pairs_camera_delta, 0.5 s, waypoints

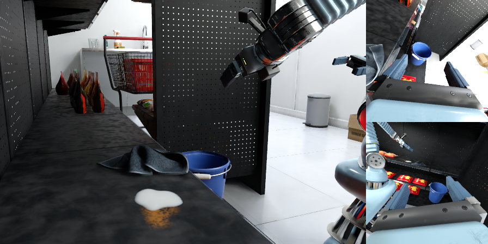R 663 -226 1211, -89 17 -43, -46 -52 73, 94. L 149 -116 731, -20 23 95, 91 -33 27, 94. Camera 618, 0 -98 -19

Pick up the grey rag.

R: position x=+0 y=+0 z=+0 rotation rx=+0.0 ry=+0.0 rz=+0.0 | L: position x=-107 y=+50 z=-4 rotation rx=-21.3 ry=-21.9 rz=-15.9
